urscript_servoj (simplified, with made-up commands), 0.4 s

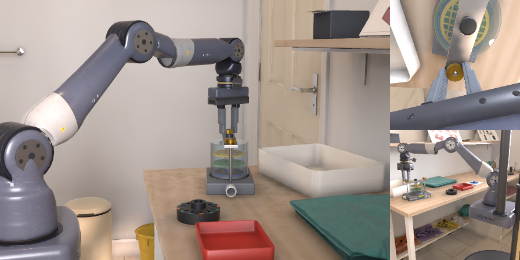R joints -30 58 31 0 91 104, 607 312 148, 0 0 -100, -96 -27 0, 28. Torso joints 419. Camera 162 -1097 391, 24 96 -16, 97 -24 0
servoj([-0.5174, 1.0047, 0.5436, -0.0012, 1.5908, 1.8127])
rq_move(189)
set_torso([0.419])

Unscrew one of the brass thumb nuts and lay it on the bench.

servoj([-0.5188, 1.0028, 0.5473, -0.0005, 1.5895, 0.8797])
rq_move(213)
